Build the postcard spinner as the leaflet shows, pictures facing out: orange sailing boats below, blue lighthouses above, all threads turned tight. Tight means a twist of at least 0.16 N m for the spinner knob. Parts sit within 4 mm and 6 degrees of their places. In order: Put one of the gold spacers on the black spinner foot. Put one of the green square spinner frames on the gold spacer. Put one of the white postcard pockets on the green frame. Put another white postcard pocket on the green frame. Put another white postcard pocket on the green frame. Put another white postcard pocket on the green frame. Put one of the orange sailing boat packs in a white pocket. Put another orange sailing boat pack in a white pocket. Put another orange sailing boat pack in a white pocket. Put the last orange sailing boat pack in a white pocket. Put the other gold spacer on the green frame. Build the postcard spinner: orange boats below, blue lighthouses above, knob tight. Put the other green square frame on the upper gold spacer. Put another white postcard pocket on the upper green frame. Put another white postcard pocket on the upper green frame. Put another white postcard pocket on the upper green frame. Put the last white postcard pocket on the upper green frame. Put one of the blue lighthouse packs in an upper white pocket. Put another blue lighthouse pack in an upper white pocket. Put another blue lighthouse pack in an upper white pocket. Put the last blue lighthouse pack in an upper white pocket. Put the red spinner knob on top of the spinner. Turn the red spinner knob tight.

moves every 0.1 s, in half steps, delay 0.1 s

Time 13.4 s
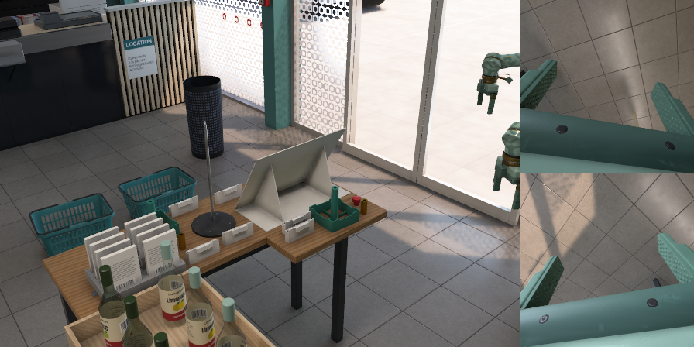C527 R756719822500600500502500400110e827655811 L694718615499600501512501401110e764654598

hold
R497494496500488500500
R494486493500470498500
R489474488501446494500
R482462483502424491500 L502498500
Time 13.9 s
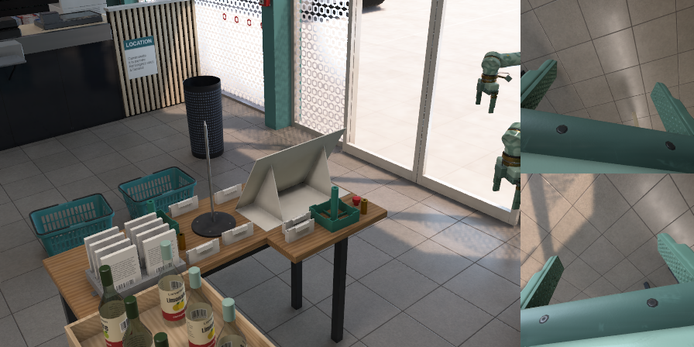C527 R755717821501600500517500401110e826654811 L694719615499600500511501401110e764654598

R478452480505408493500
R478450480507402493500
R476446484509400492500
R473442489511400494500
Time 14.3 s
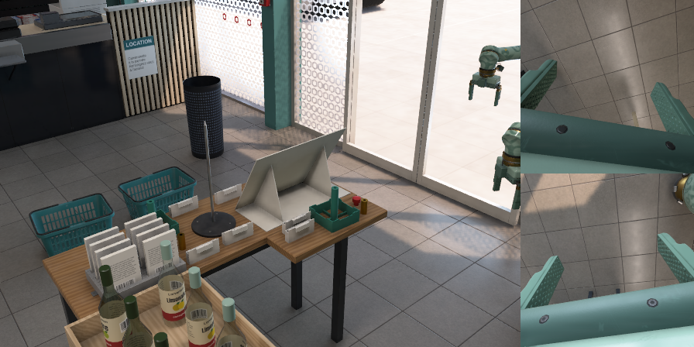C527 R750707817505600507574501433110e820648812 L694718615499600500512500401110e764654598

R472438492511400496500
R472436494512400498500
R470432494514398499500
R468428492515400501500
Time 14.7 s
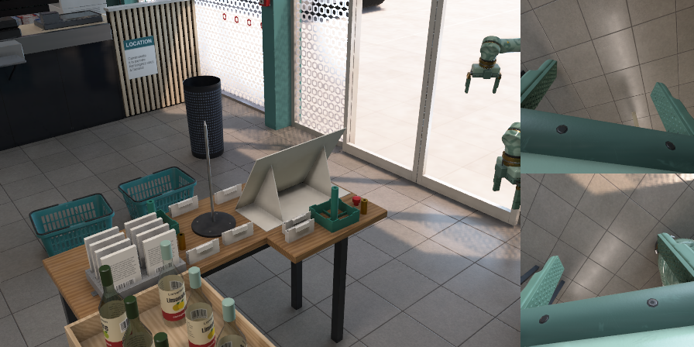C527 R744694815499598518600501500110e816643813 L694718615499600500512500401110e764654598

R461426481515400505500
R452426467514400509500
R442426445515400513500
R433426424513402516500
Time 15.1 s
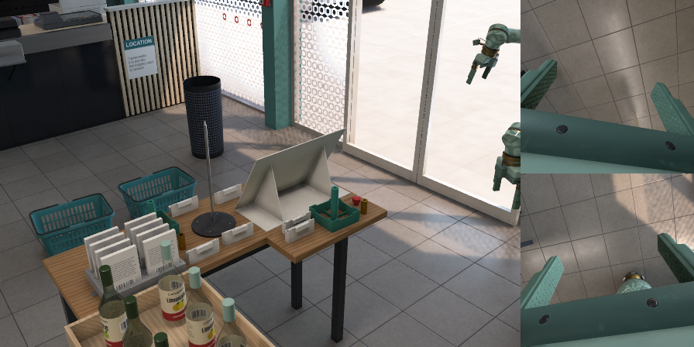C527 R735679810480596521574500568110e816639813 L694718615499600500512500401110e764654598

R428428407510406518500
R428434397506412519500
R437446405504430518500
R454462426503450514500
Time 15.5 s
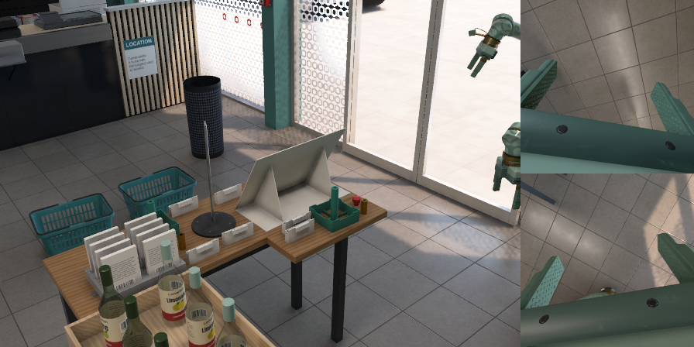C527 R720665790458591507516500599110e808640811 L694718615499600500512500401110e764654598

R472478455500472508500
R490492482499488504500
hold
hold
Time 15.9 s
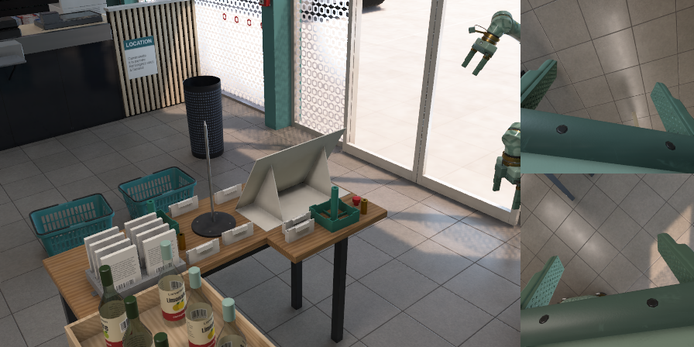C527 R715661782453588499498500600110e802642808 L694718615499600500511501401110e764654598

hold
B501499502
B503496507
B506492514
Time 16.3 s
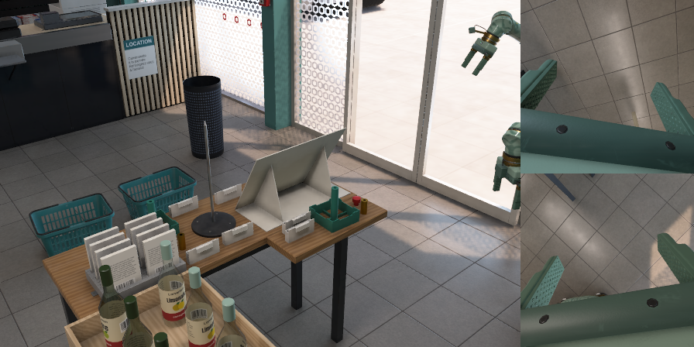C527 R715661782453588499497500600110e802642808 L694718614499600500512501401110e764654598

B510489522
B513485528
B516482534
B519479541
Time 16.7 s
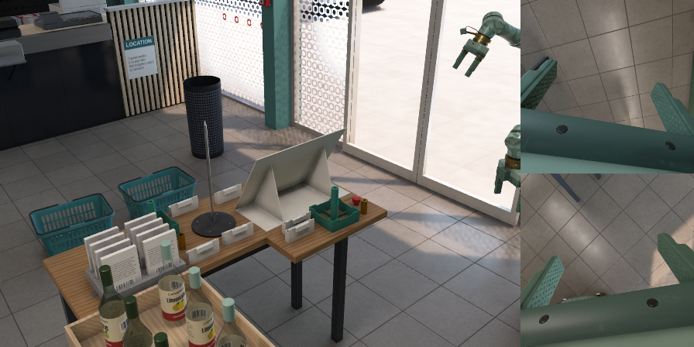C527 R703661778453588496491500600110e790642809 L694719609499600500519501402110e765654597

B521477546
B523474550
B525472554
B527471557
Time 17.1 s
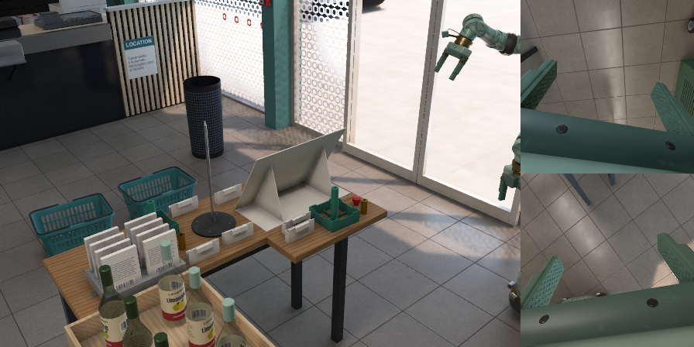C527 R681661767454588489477500597110e764642810 L695718598499600500532501405110e767654596

B527471557
B528470559
B528470559
B528470559
